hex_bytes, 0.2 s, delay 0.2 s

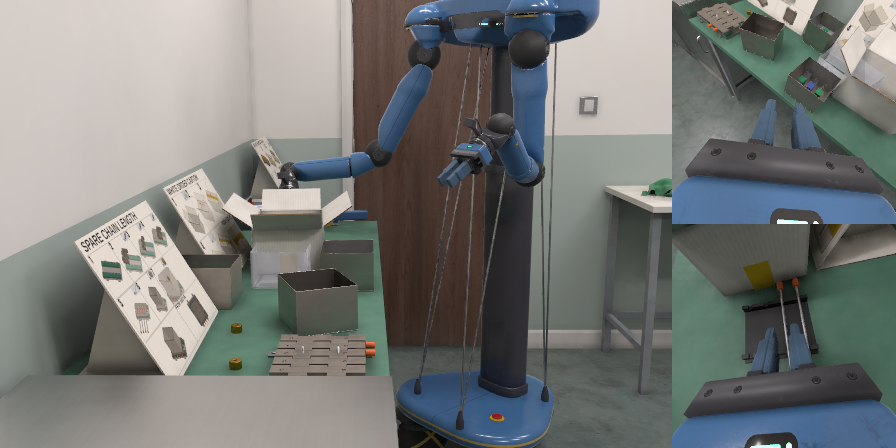R -174 447 2310, -4 64 -77, -100 0 4, 19. L 284 247 1802, -70 57 -43, -52 0 85, 25. Base. Camera 512, 0 19 98, 100 1 0

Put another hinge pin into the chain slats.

80680882F800800800CBE800800800800800800BC4800800800
